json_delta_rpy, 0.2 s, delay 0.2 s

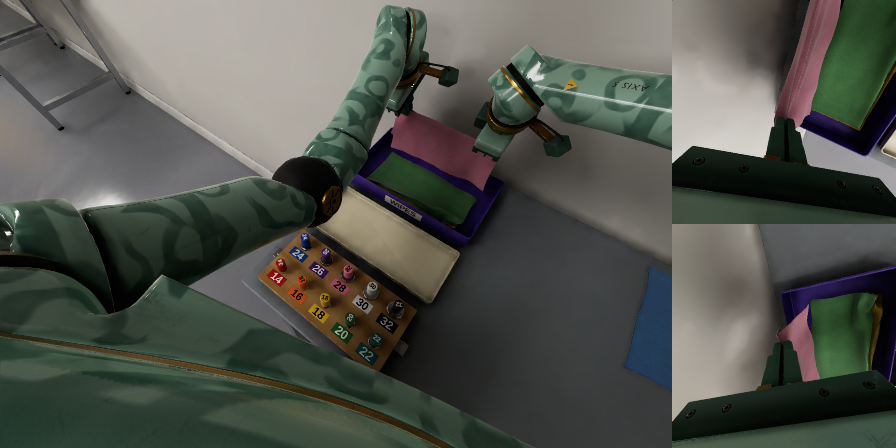R 640 -94 171, 47 -14 -87, -84 22 -49, 2. L 691 98 167, 46 -12 -88, -85 22 -48, 2. Base. Camera 122 27 579, 48 20 -86, 39 -92 0

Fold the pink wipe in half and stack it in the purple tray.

{"right": {"position": {"x": 8.7, "y": -6.6, "z": -7.0}, "rotation": {"roll": -0.5, "pitch": -1.2, "yaw": -0.5}, "grip": 0.00}, "left": {"position": {"x": 9.4, "y": -6.7, "z": -6.6}, "rotation": {"roll": 0.0, "pitch": -0.9, "yaw": 0.0}, "grip": 0.00}}
